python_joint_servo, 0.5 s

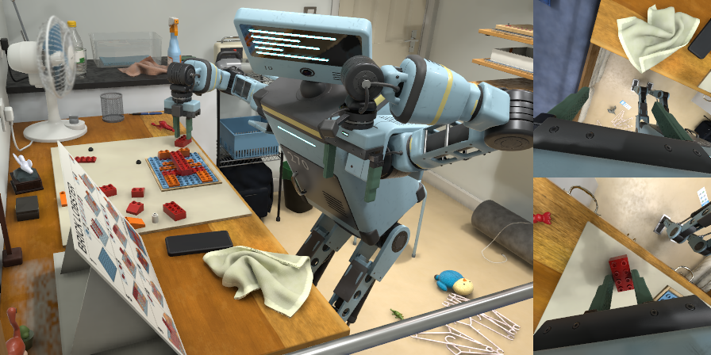R joints 136 102 -89 132 -81 105 -6, 298 -456 44, 0 0 -100, -60 80 0, 33. L joints 37 121 22 116 131 -100 34, 333 384 227, 0 0 -100, 0 -100 0, 110. Torso joints 378. Base. Camera 973 1022 645, -52 -74 -42, -83 55 5
right.servo_j([2.370, 1.783, -1.554, 2.308, -1.409, 1.835, -0.104])
right.gripper.move(0.033)
left.servo_j([0.644, 2.108, 0.384, 2.023, 2.293, -1.749, 0.591])
left.gripper.move(0.110)
torso.move(0.378)
base.move(0.000, 0.000, 0.000)

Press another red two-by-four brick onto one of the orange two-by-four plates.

right.servo_j([2.365, 1.787, -1.559, 2.310, -1.416, 1.827, -0.106])
right.gripper.move(0.000)
